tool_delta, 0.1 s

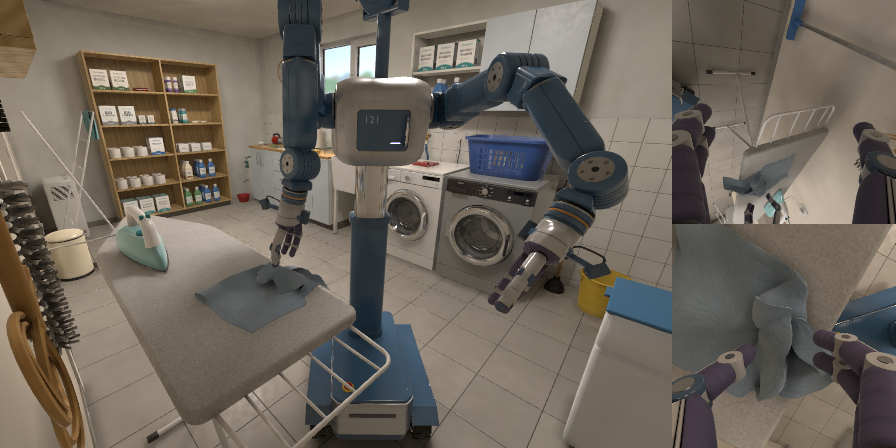R -134 341 702, -23 97 1, 28 5 96, 53, tips 0 -35 146, 12 35 147, -12 35 146. L 267 286 420, -58 79 -20, -44 -50 -75, 126, tips 0 75 145, 12 -74 147, -12 -74 147. Camera 1296, 0 34 94, 100 0 0

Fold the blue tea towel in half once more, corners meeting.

R495480476499498492501t500499500i500500500m500501500 L499500499500500500500
